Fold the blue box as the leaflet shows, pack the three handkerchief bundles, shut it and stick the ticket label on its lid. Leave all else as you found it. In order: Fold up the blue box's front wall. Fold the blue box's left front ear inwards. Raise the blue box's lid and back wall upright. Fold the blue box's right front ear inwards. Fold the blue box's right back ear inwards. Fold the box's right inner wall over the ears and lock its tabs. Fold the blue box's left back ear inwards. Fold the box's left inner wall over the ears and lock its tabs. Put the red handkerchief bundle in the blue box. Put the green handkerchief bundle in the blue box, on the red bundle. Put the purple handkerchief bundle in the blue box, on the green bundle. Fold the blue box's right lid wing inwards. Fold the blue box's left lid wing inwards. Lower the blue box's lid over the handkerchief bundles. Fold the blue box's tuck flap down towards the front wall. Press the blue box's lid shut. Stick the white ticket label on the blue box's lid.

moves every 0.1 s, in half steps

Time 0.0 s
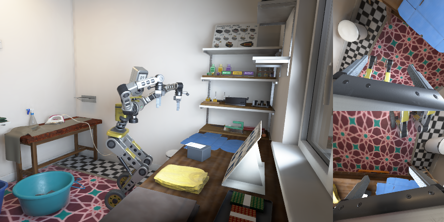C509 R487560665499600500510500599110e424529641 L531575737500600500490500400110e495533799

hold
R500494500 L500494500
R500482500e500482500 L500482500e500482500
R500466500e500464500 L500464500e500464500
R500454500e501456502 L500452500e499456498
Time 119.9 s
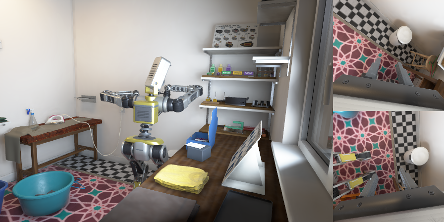C509 R498580758483598514530492595060e571529718 L444593780525590534597474497044e361550745

B501500477
B501500471
L503500501 B500500465
B500500460
R502500499 B500500455
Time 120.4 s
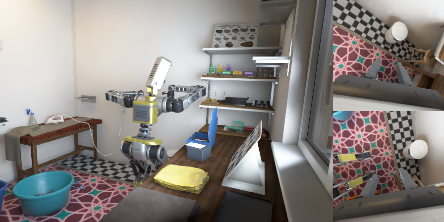C509 R508580754485598516542492591060e576529705 L458593782529590531595474485044e371550757

B500500450
B500500445
B500500440
B500500436
B500500432
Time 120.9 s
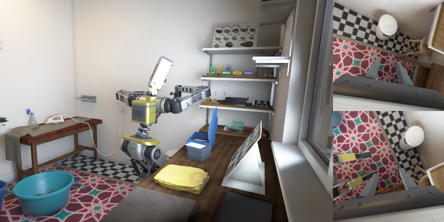C509 R526580743489598519561492579060e581529680 L483593782535591524590474464044e392550777

B500500429
B500500426
B500500423
B500500421
L502500499 B500500419
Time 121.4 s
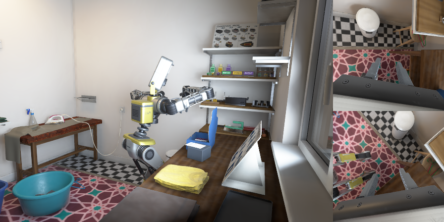C509 R545580724495598522581492558060e579529647 L515593773541591512576474440044e426550794

B500500418
B500500418
B500500418
B500500417
B500500418
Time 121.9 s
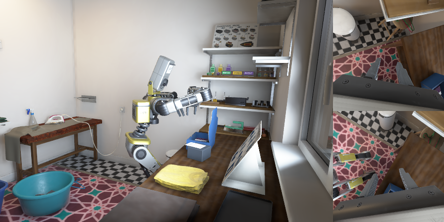C509 R557580697502598522595492530060e566529613 L545594753542591499553474419044e468550801

B500500419
B500500421
B500500423
B500500425
B500500428
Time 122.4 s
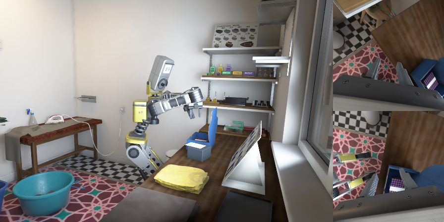C509 R561580669508598521600492500060e545529587 L567594726540591486526474407044e508550795

B500500431
B500500435
B500500439
B500500444
L499500503 B500500449
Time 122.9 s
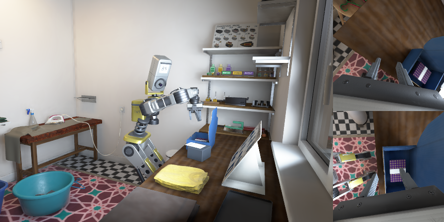C509 R558580646513598518596492475060e522529570 L577593700536591477502474403044e537550782

B500500453
B500500458
B500500464
B500500470
B500500476
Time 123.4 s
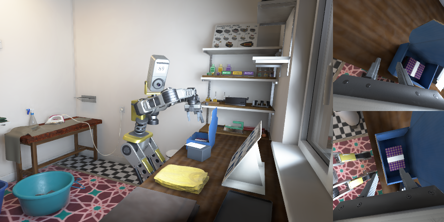C509 R553580633516598516592492461060e506529563 L580594684532590471487474404044e553550770

B500500482
R501500502 B500500488
L499500503 B500500494
hold
hold
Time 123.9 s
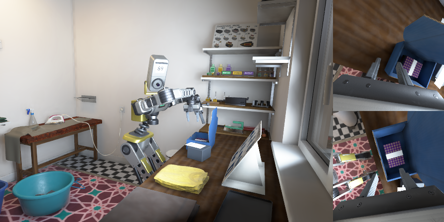C509 R552580629516598515590492457060e502529562 L581594679530590470483474405044e557550767

hold
R500502496502500499500 L499498498499498503500
R498508467508498498500 L500490491490488516500
R499516433517498498460 L500478482479476534500
R497524409525496496460 L499470476472464546500
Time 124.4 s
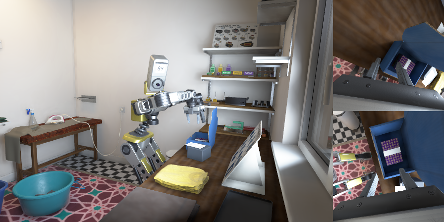C509 R552583619518595524590494457060e495534555 L581590677519591464502463407044e557550767

R497528395529496494460 L499464473467458553500
R500530389530496493500 L503458471467458558500
R505526389532496492500 L510456472468458560500
R516522397533496489500 L518454475474462559500
R529516408535496486464 L527452479479466559500
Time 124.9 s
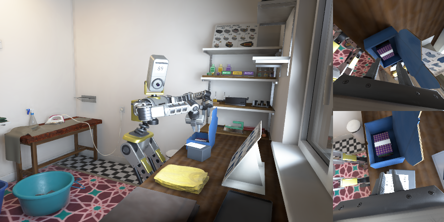C509 R554589590524581553592500460020e473552542 L583578669489579440559457432044e558550766

R545510418541496483500e489538497 L542450478481468562500
R561504427544498481500e521534505 L559448474481468562500
R575500449538502491500 L566456466481472562500e533496455
R584496474531502507500 L564470462479476559500
R583494490523502513500 L547484464483482545500
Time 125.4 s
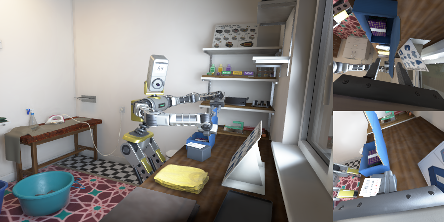C509 R573589576528556578592509461000e484560546 L599567661467553422590492457044e566550755

R572496499518502513500 L527494470488488529500
R542496503 L512496480494494514500
R514498504501500502500
R500498500
hold
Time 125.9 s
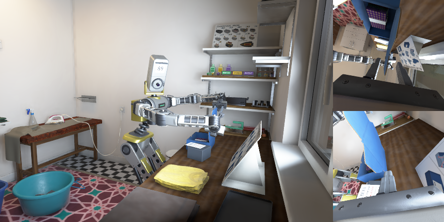C509 R580589576526552581591515461000e497561553 L602566657465547419592499460044e569551751

L498502496
L488514473
L477530449500498500500
L473538435
L474536437
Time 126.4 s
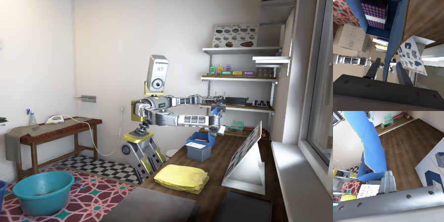C509 R580589576526552581591515461000e497561553 L597573646466547418592499461044e571553748

L482524457
L492512481
hold
L499500498
L500500500500500500460
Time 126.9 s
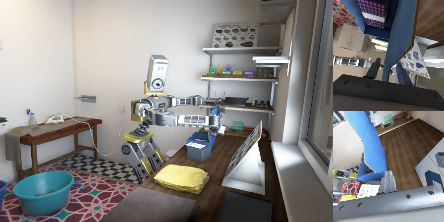C509 R580589576526552581591515461000e497561553 L595575642466547418592499461043e572555745

L500500500500500500460
L500500500500500500471
hold
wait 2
L502500499
L508500498502500504500
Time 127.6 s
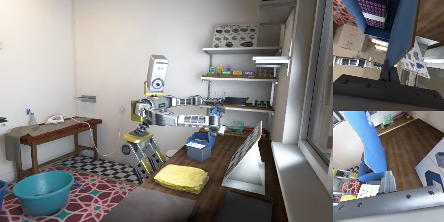C509 R580589576526552581591515461000e497561553 L595575642466547419592500461003e572555745

L515500494506500511500
L524502490508500519500
L527502488509498522500
L518502491506498515500
L507500496
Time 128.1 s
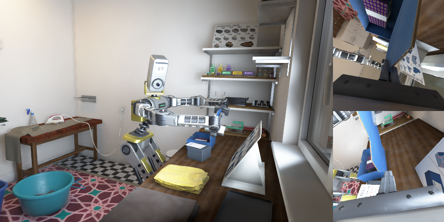C509 R580589576526552581591515461000e497561553 L600575639459546422591516461003e575554736

hold
L500500500500500500500
R502500504
R504500529507500496500
R504500554511502492500
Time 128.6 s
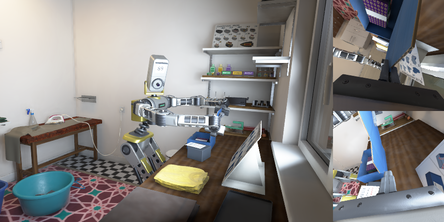C509 R581589579526550582591515462000e497562553 L601575639459546421591515462003e575555736

R487498552508502494500
R471496544504500498534
R479494547
R498492557500500500540
R514488565502494499519
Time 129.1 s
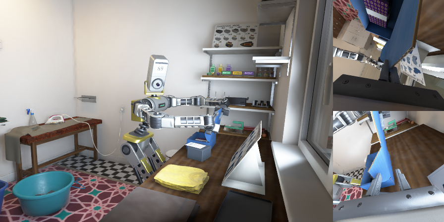C509 R577588593529547584591514461040e489564549 L600575640458546422590516460003e575555736

R520486564502488499500
R527484560502488499500
R532482556502492499500
R529488541502496499500
R523492526502498499491
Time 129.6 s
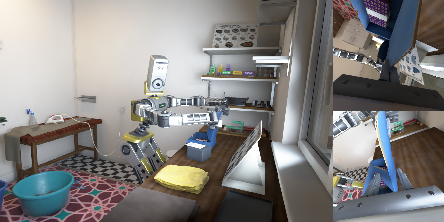C509 R584584607521546586594514470047e500563555 L601575640459546421591515461003e575555736

R515496515
R509498509500502500478
R506500503 L497500499
hold
hold
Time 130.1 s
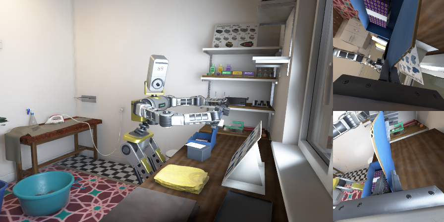C509 R586584610521545586594514470016e502563557 L601575639460546421591515462003e575555737

R500500500500500500484 L497500499500502500527
hold
L503498501499500498500e500494500
L509488513499500498500e498490505
L516478530e497490511
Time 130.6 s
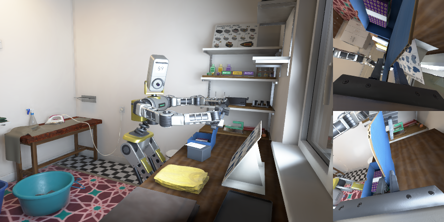C509 R586584610521546586594514470007e502563557 L601574640460546421591514461030e575553737

L528466558e492486520
L542460575500500500470
L553474567
L554494546
L533504523500502500500
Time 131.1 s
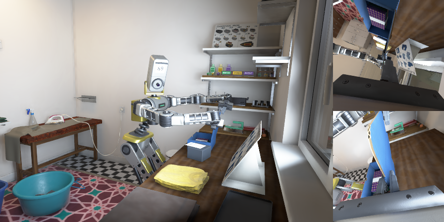C509 R586584610521546586594514470007e502563557 L612567656460546421591514462000e574551738

hold
L502500499
hold
hold
hold
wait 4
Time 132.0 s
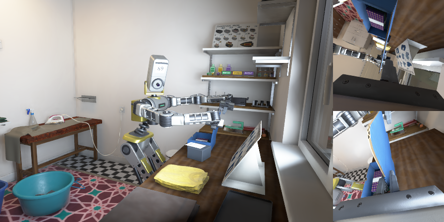C509 R586584610521546586594514470007e502563557 L614568657459546421591514461000e575551737

L514526509499498498500
L525554518498496496500
R500498500 L515576519
Re499490498 L496582518
L477566517e486520537
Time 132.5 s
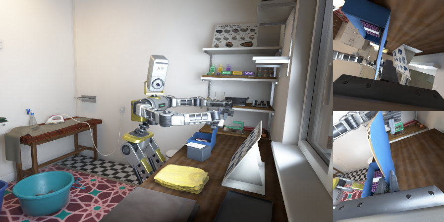C509 R586584610521546586594514470007e502562557 L617583661461546420592512462000e574558739

L465542514499500498517
L455518501
L450504486502500499525
R500500500 L455494465
L461488448500502500504
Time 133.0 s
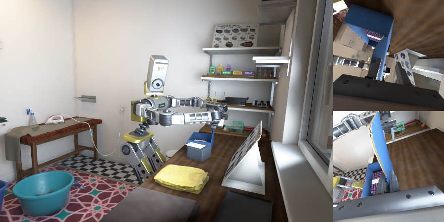C509 R585584609520546587595514471008e502562557 L606588660462547420592511463040e570559749

L467486438498510501500
L473484435496516502500
L480484440498512501500
L488488447
L495490460498500501500
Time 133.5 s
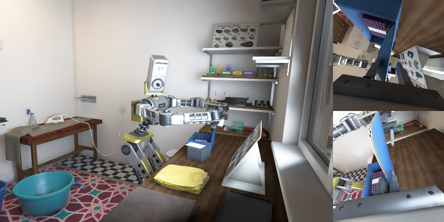C509 R586584609521546586594514469007e502562556 L599585645455546424588511454044e574558739

L499494473
L500496487
hold
hold
L502500499500500500482
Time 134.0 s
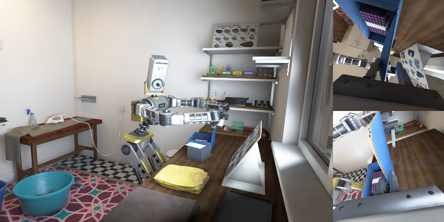C509 R586584610522546586594514469007e502562556 L599584641455546423588511454044e575558737

hold
L502500499
hold
L502500499500498500474
hold
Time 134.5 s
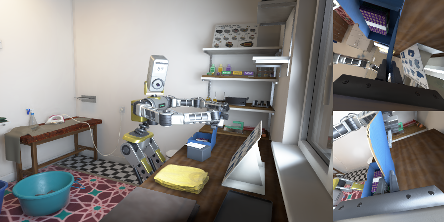C509 R586584610522545586594514469007e502562556 L599584641455546423588511455009e575558736

L500500500
L500500500500500500500
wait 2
R498500501499498498520
R496498500498496496500
R492492481497500499500 L500500500
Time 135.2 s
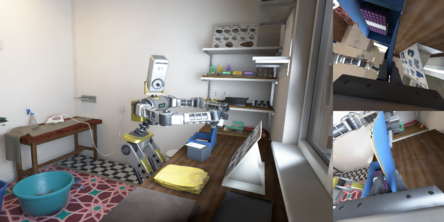C509 R585584610521546586595512470028e502562556 L599584641455546423589511455009e575558736

R488484459494506501500
R476470429490510503500
R466454409488510502500 L496500502499502498500
R455436419477508492500 L487502505496500488500
R444428446468504478473 L476502510491500475500
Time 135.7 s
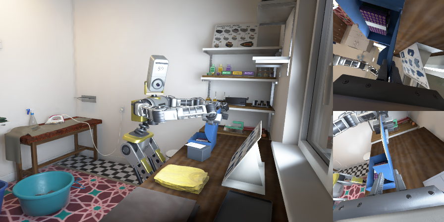C509 R578573591528555578592507462027e491554549 L598584641457546422589507455009e574558739

R438436481463500477500 L463506515484498461500
R437454513462500484500 L456508519480498454500e464500578
R438468555464502492500 L457512518480498454500
R438480584467504497500 L464514517481498456500
R446492599470506500500 L465518516482498457500
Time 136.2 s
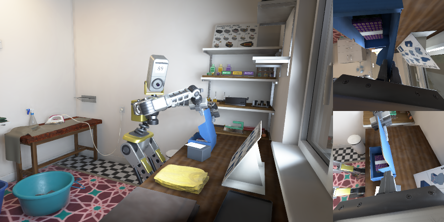C509 R560561599538574555591481463000e475543544 L588585646478545413584463460009e565559757

R455500603473506501500 L465522516483498459500
R466514611475504500500e536446526 L467528515483498459500
R475524615477504499500e554440539 L469532514480498458500
R483530613479506500500e568440552 L473534512480498458500
R491536604485504501500e573448561 L476534510482498462500
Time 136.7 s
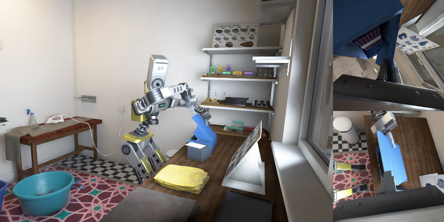C509 R551566630542585533588470464000e487527553 L579593649498533406561425473009e555564768

R504540586491502500500e568468557 L486524507489498474500
R513542568 L493512504496500488500
R514546549 L498506501499500498500
R512546536
R499544523500500500500
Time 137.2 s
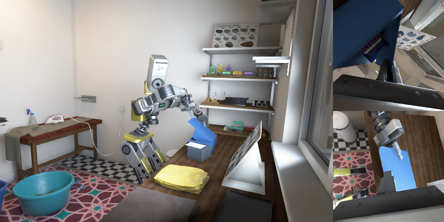C509 R554578647542586529588469464000e502524565 L577596650502528404551417477009e553566770

R486540512
R485538506 L500500500
R488542504
R494546501
R502546499e510516502
